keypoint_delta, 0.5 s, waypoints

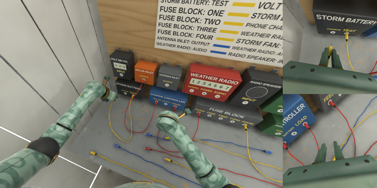R 193 562 291, 44 82 38, 65 0 -76, 23. L -168 546 482, 27 82 50, 88 1 -48, 11. Base. Head 0 47. Camera 1477, 0 74 68, 100 0 0

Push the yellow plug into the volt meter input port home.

R500500500 L489377532470499518486500501 B500500500
